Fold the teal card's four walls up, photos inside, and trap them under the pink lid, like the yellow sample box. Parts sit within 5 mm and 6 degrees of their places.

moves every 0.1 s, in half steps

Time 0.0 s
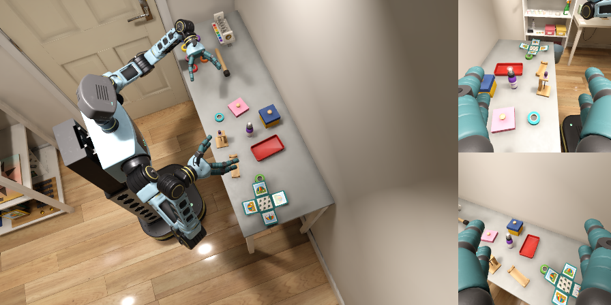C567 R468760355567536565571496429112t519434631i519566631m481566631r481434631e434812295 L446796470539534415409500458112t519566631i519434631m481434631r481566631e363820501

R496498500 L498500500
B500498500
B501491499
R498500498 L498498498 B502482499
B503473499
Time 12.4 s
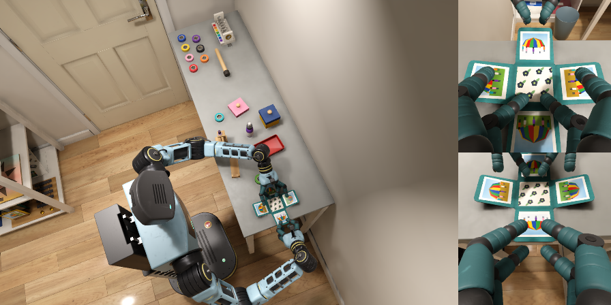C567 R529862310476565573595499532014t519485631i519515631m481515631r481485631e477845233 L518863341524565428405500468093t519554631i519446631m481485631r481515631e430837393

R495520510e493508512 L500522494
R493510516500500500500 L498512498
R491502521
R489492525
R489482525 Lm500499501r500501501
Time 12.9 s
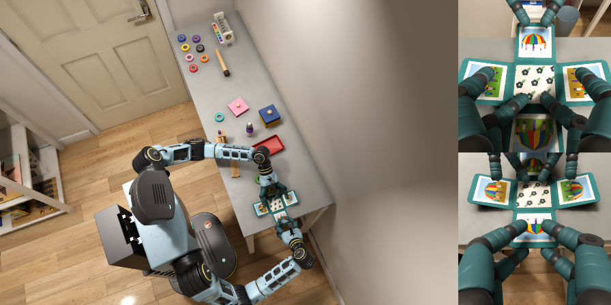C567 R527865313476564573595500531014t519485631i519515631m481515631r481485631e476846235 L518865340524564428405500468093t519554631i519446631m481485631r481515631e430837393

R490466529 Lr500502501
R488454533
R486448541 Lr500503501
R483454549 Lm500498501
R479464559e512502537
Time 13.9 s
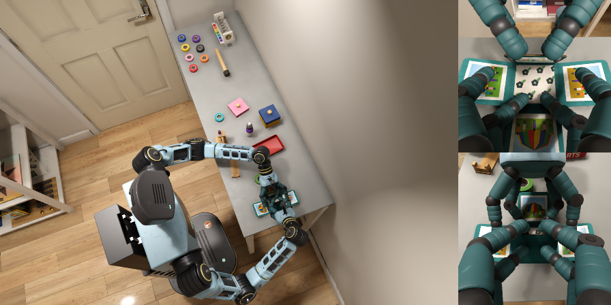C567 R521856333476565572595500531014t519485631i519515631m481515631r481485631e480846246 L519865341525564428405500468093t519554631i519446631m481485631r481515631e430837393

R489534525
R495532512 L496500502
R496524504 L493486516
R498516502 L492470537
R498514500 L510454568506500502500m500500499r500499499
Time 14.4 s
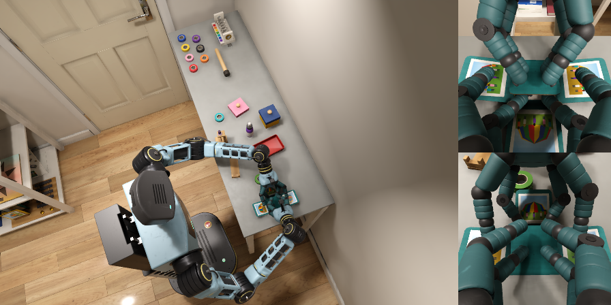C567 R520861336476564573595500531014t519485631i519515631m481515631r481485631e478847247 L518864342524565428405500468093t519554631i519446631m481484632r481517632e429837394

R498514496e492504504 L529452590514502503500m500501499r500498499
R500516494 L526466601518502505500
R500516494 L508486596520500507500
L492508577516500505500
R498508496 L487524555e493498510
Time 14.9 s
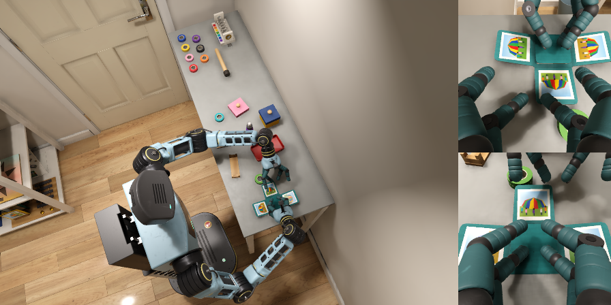C567 R520864336476564573595500531014t519485631i519515631m481515631r481485631e477848247 L521858360522572434405500469093t519554631i519446631m481485631r481515631e433828400

L494534526506500502500
Rr500499500 L498536504
L502530492
L503520488
Rr500499500 L505512482
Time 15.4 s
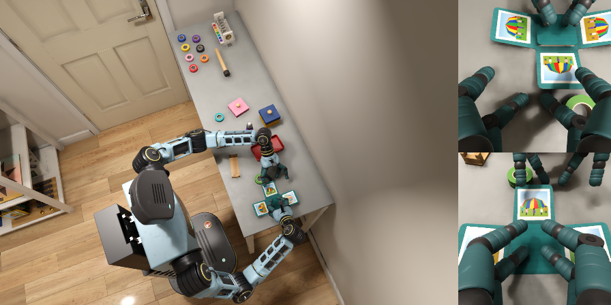C567 R520864336477564573595499531014t519485631i519515631m481516631r481485631e477848247 L520865364521574437405500469093t519554631i519446631m481485631r481515631e432830399

L507504478
Rr500499501 L506492474
L506478474
L502462466
Rr500498501 L498450458
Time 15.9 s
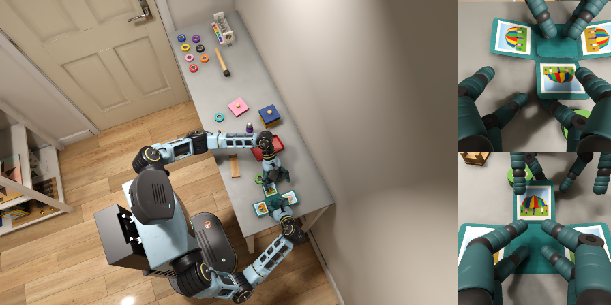C567 R520864336476564573595499531014t519485631i519515631m481516631r481485631e477848247 L521863359521575437405500468093t519554631i519446631m481485631r481515631e434829398

L487448445
Rm500499500 L480452433r500500501
L476466427
L480476429r500501501
L487488449
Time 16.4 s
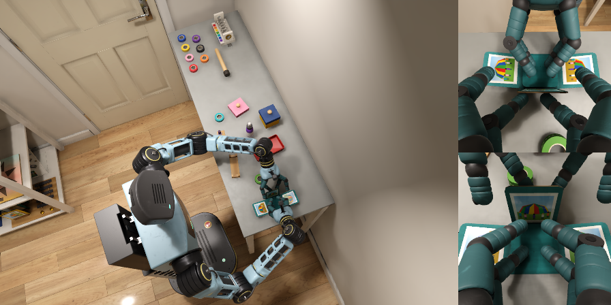C567 R520864336476564573595499531014t519485631i519515631m481516631r481485631e477848247 L518854346521575437405501468093t519554631i519446631m481485631r481515632e434830397

Lr500501500
Lr500501499
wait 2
Rr500498502 Lr500499500
Lr500499500
L500500498
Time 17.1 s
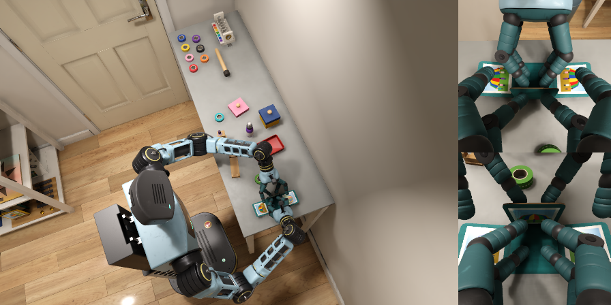C567 R520864336476564573595500531014t519485631i519515631m481515631r481485631e477848247 L518854343521575437405500469093t519554631i519446631m481485631r481515631e434831396

Rr500497501
hold
hold
L498484508t500496500i500505500m500505500r500496500
Rr500496501 L495468516e500494506
L493452520496500498500t500496500r500496500
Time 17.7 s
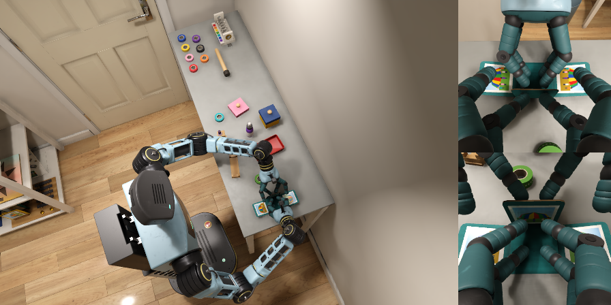C567 R520864336476564573595500531014t519485631i519515631m481515631r481485631e477848247 L517852344521575437405500468087t519552631i519449631m481488631r481513631e434830397

R500506498m500501500 L493446516492500496500t500496500i500505500m500503500r500497500
R501500490 L498460504490500497500t500496500i500505500
R505492480500500500500 L501480490490500497500t500496500i500505500
R508490465504500500500 L505510482490500497500t500496500i500505500
R513488453508500502500r500498501 L505532478490500497500t500495500i500505500
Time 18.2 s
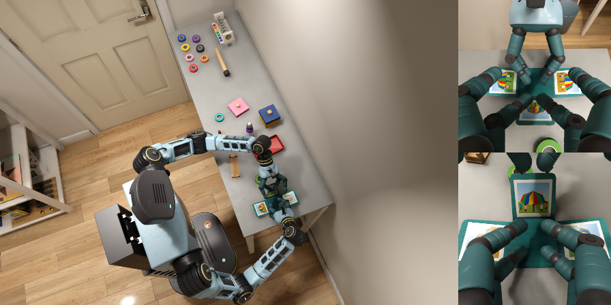C567 R521864334476564573595500531014t519485631i519515631m481515631r481483632e477848245 L517845345523571433405500468076t519546631i519455631m481490631r481510631e434830397

R515490445514500503500 L501550482490500497500t500495500i500505500
R515492441518500505500r500501500 L501560486490500497500t500495500i500505500
R515496445522500507500r500503499 L501568488t500495500i500505500
R511500453522500507500e483506487 L501566488494500498500t500495500i500505500
R508500469 L500550492t500495500i500505500
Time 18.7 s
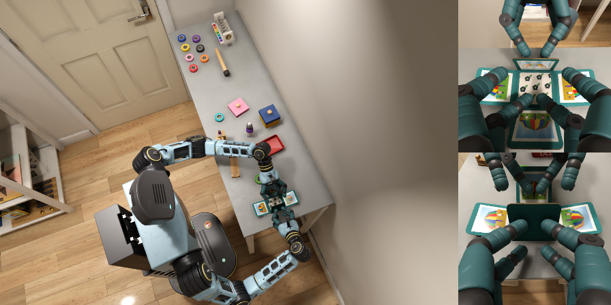C567 R524862322474553581595499531014t519485631i519515631m481515631r481483632e474848239 L519857341524565428405500469060t519538631i519462631m481491631r481510631e431835394

Lt500495500i500505500
Lt500495500i500505500
Lt500495500i500505500
Lt500495500i500505500
Lt500495500i500505500
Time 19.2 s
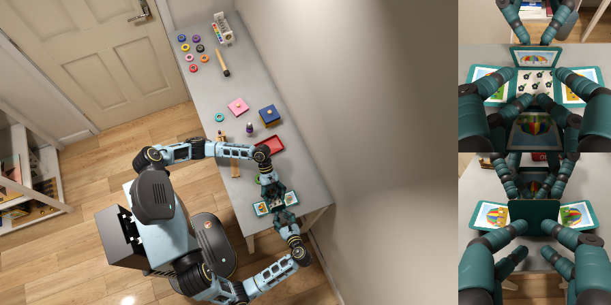C567 R525862320474550582595499531014t519485631i519515631m481515631r481484631e473848239 L519861341524565428405500468046t519531631i519469631m481491631r481510631e430836394

Lt500495500i500505500
Lt500495500i500505500
R496500500 Lt500494500i500505500
Lt500494500i500505500
Lt500494500i500505500
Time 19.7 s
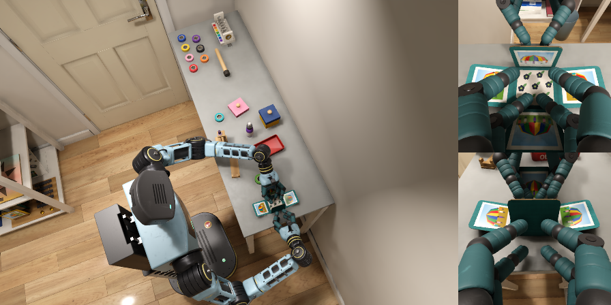C567 R525862320474550582595499531014t519485631i519515631m481515631r481484631e473848239 L519861341524565428405500468030t519522631i519476631m481491631r481510631e430836394

L496498500t500494500i500505500
Lt500494500i500505500
Lt500494500i500505500
L498498500t500494500i500505500
Rt500497501i500503501m500503501r500497501 Lt500495500i500505500
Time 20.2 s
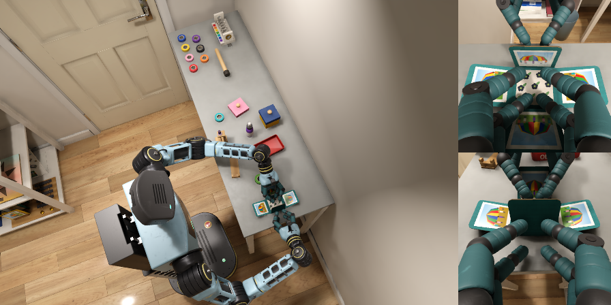C567 R525862320474550582595499531014t519485631i519515631m481515631r481484631e473848239 L518861341524565428405500468014t519513631i519483631m481491631r481510631e430836394

Rt500478504i500522504m500522504r500479504 Li500505500
Rt500453500i500550499m500551499r500451499 Li500505500
Rt500435486i500568485m500564488r500433485 Lt500497499i500503499m500503499r500497499
Rt500447481i500559478m500556480r500441478 Lt500496498i500504498m500505498r500495498
Rt500466481i500537480m500537480r500463480
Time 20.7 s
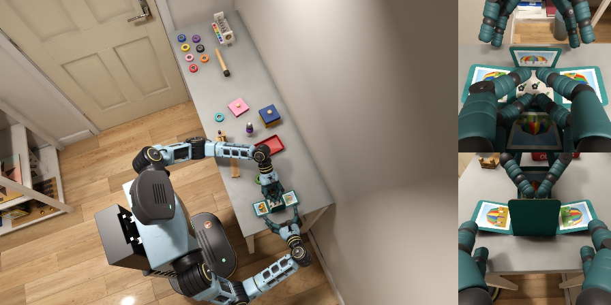C567 R525862320474550582595499531112t519428628i519569629m481567630r481432629e473848239 L519861341524565428405500468004t519509631i519489631m481492631r481509630e430836394

hold
hold
hold
R496502506t500505504i500495504m500496503r500505504 L503514482t500503501i500500501m500497501r500502501
R495506510 L508528467500502498500
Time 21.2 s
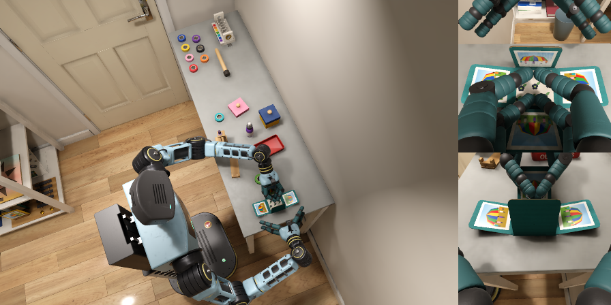C567 R525862321474551582595499531112t519407614i519593614m481593614r481407614e473848239 L519861340524565428405500468000t519507630i519491630m481493630r481507630e431836393

R493510512t500504503r500505504 L508530467r500502501
R493510512t500502501i500498501m500496502r500505503 L505522478502500500500t500501501i500500501
R493510514t500503501i500498501m500496502r500503502 L501512486508500504500
R493510514t500503501i500497501r500502501 L499504490518500505500
R493510514500502500500t500503502i500495503m500494504r500506504 L501502490524500507500e523486489
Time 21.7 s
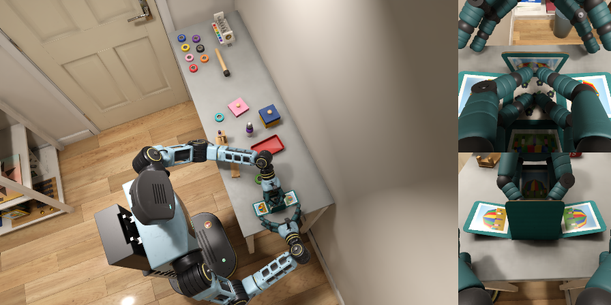C567 R524864323474550582595499531112t519413618i519588618m481587618r481414619e473849240 L520865335523567429405500469003t519509631i519490631m481491631r481509631e433836390

R493508514t500501500i500498501m500499500r500501500 L501500488526500506500r500501501
R495508512t500499500m500501499r500499499 L502496492518500505500
R495506512i500501499 L498494498508500504500m500499501
R495506510m500502499 L493492514492500498500r500502501
R493504510 L488494531478500493500r500501500
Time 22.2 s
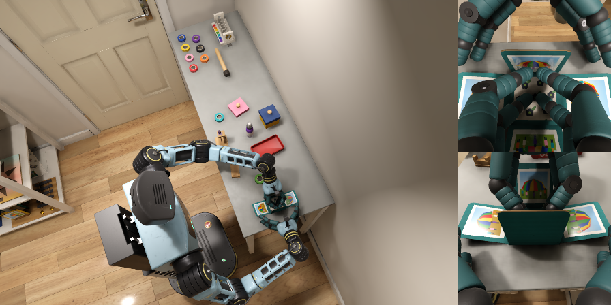C567 R523866326474550582595500530112t519414619i519586619m481585619r481414619e472849241 L520865335520575437405500469003t519509631i519490631m481490631r481509631e436834389

R493504510 L486502535473500492500
R493504512 L490508531477498491500m500501500
R493504516 L493508518486498495500
R493504518
R493502520
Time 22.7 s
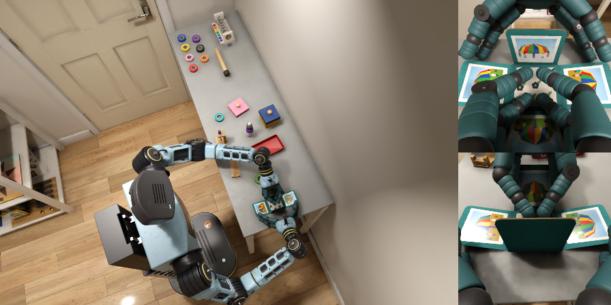C567 R522867329474550582595500530112t519414619i519585619m481586619r481414619e472850242 L519865339524565428405501469003t519509631i519490631m481491631r481510631e430837392

R493498520
R493486520
R493472520 L498504500m500499500
R493452518e509498514 Lr500499500
R493444516
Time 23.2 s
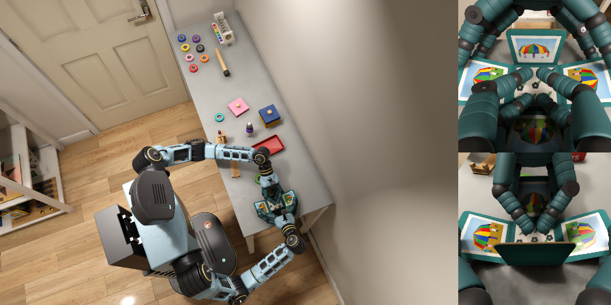C567 R521865332474551582595500530112t519414619i519585619m481586619r481414619e473850244 L519865340524565428405501469003t519509631i519490631m481491631r481510631e430837392

R495454512 Lm500499500
R496474506
hold
Rm500499501r500501501
hold
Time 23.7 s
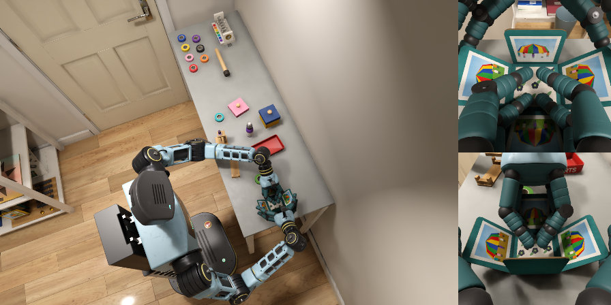C567 R520858334474550582595499530112t519414619i519585619m481586619r481414619e474849245 L519865340524565428405500469003t519509631i519490631m481490631r481509631e430837392

hold
Rt500501501i500499501 Lr500500501
Rt500506504i500495504m500494504r500506504
Rt500513508i500488508m500487508r500513508
Rt500517510i500483510m500482511r500518511
Rt500514508i500485509m500484510r500517510
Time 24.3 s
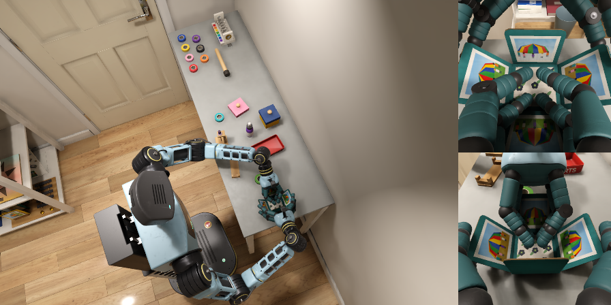C567 R520858334474550582595499530112t519425627i519576626m481578625r481422625e474849245 L519865340524565428405500469003t519509631i519490631m481490631r481509631e430837392

hold
Rm500492504
Ri500497501m500494502r500504502 Lr500502501
Rt500501500m500494502r500504502 Lr500503501
hold
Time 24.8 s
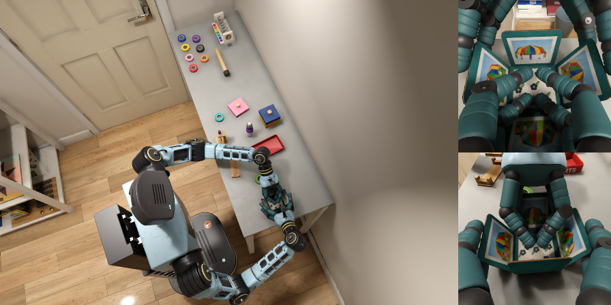C567 R520858334474550582595499530112t519433631i519566631m481567631r481433631e474849245 L519865340524565428405500468003t519509631i519490631m481490631r481508631e430837392

R500504502500494500500 L498504500500496500500m500500501
R502510504500488500500 L496504502500490500500
R506516498500486500500r500501500 L496504502500488500500r500504501
R507516490
R505516484500496500500m500501499r500499499
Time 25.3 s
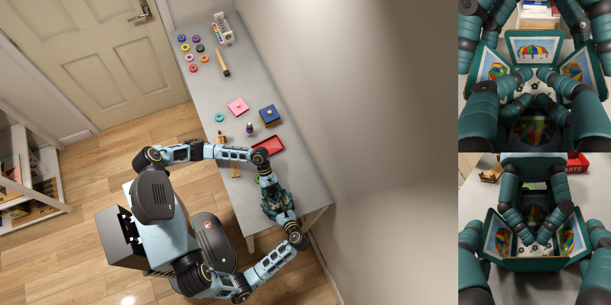C567 R521860334470550581593499536112t519433631i519567631m481564632r481436632e476848246 L519865340528564429407501464003t519509631i519490631m481491631r481509631e428838393

R505514484m500502499r500498499
R503508488 L491478519502500502500
Rt500501501 L481444545504500502500m500500499
Rm500501500 L470418570506500504500m500500499r500501500
L465414584510500505500r500499500
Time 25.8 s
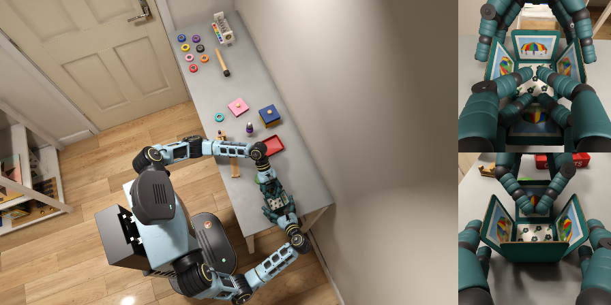C567 R522862331469550581593500536112t519434631i519566631m481565631r481435631e476848245 L517860344528566430407500463003t519509631i519491631m481491631r481512632e427836397

Ri500499501 L467442580514500505500r500498499
L472480566516502505500
L481512545514502505500e491492515
L488528527510500505500r500499500
L496536506506500504500
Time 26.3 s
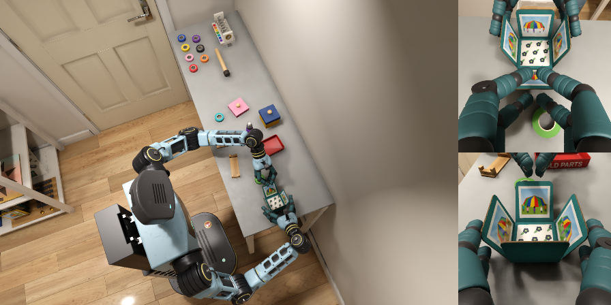C567 R522862331469550581593500536112t519434631i519566631m481566631r481435631e476848245 L512854358526573436407501463003t519509631i519491631m481491631r481510631e424832404

L503538486504500502500
L505528480
Rt499501500i500499500 L503516484
Rt499501499
hold
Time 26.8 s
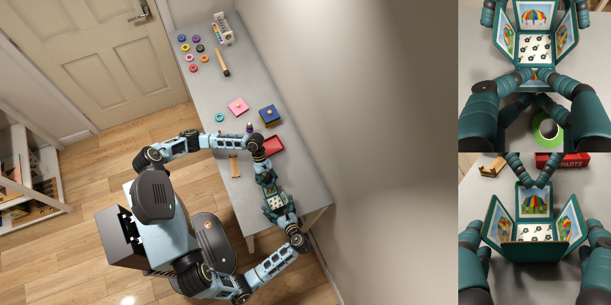C567 R522862331469550581593500536112t518435631i519566631m481566631r481435631e476848245 L512860356525574438407500463003t519509631i519491631m481491631r481509631e424834402

hold
Rt501499500
Rm500499499r500501499
Rm500498500r500503500
Rm500497500r500504500
Rm500495501r500505501
Rm500495501r500505501
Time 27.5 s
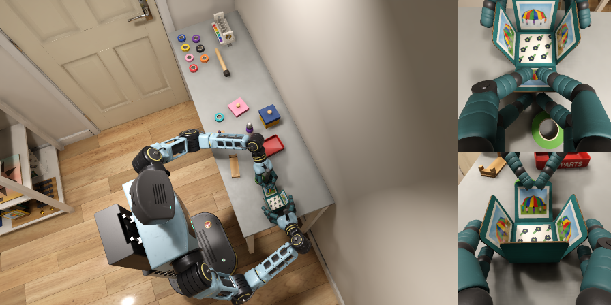C567 R522862331469550581593500536112t519434631i519565631m481563631r481439631e476848245 L512860356525574438407500463003t519509631i519491631m481491631r481509631e424834402

Rm500495501r500506501
Rm500495500r500505500
Rm500496500r500505500
Rm500496500r500504500
Rm500495500r500505500
